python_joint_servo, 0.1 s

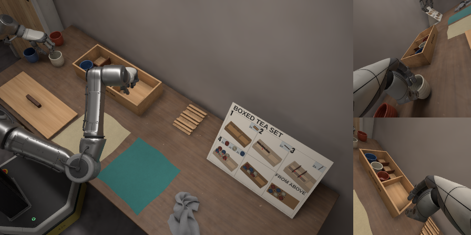R joints 38 71 -10 116 85 -82 9, 600 -369 223, 0 0 -100, 82 58 0, 21, tips 16 32 134, 25 69 135, 7 69 135, -11 43 71. L joints 85 91 -119 141 1 -24 86, 486 220 90, 16 -12 -98, -75 63 -20, 20, tips 16 -33 134, 26 -69 135, 7 -69 135, -11 -44 71. Torso joints 634. Base. Camera 181 -1182 1300, 36 43 -83, 75 -66 -2
right.servo_j([0.661, 1.246, -0.177, 2.030, 1.479, -1.438, 0.156])
right.gripper.move(0.021)
right.move_thumb(0.016, 0.032, 0.134)
right.move_index(0.025, 0.069, 0.135)
right.move_middle(0.007, 0.069, 0.135)
right.move_ring(-0.011, 0.043, 0.071)
left.servo_j([1.484, 1.585, -2.074, 2.457, 0.019, -0.418, 1.493])
left.gripper.move(0.020)
left.move_thumb(0.016, -0.033, 0.134)
left.move_index(0.026, -0.069, 0.135)
left.move_middle(0.007, -0.069, 0.135)
left.move_ring(-0.011, -0.044, 0.071)
torso.move(0.634)
base.move(0.000, 0.000, 0.000)

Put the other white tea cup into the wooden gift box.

left.servo_j([1.477, 1.584, -2.070, 2.453, 0.013, -0.417, 1.496])
left.move_thumb(0.015, -0.033, 0.134)
left.move_middle(0.007, -0.068, 0.135)
